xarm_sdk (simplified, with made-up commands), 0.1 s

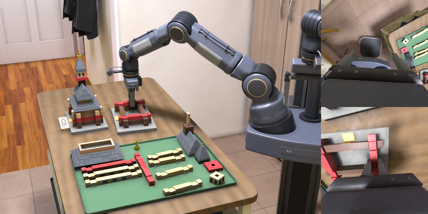R -79 -736 55, 0 0 -100, -89 -45 0, 18. L 373 -58 319, 0 0 -100, 0 -100 0, 110. Base. Camera 1584 -169 838, -88 -23 -42, -25 97 -1
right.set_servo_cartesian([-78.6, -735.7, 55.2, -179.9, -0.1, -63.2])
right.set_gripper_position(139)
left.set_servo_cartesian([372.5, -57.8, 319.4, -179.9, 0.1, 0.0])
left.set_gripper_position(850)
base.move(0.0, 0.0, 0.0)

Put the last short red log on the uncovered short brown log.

right.set_servo_cartesian([-78.7, -735.1, 52.9, -179.9, -0.1, -63.2])
right.set_gripper_position(62)
left.set_servo_cartesian([372.3, -57.7, 319.4, -180.0, 0.0, 0.0])
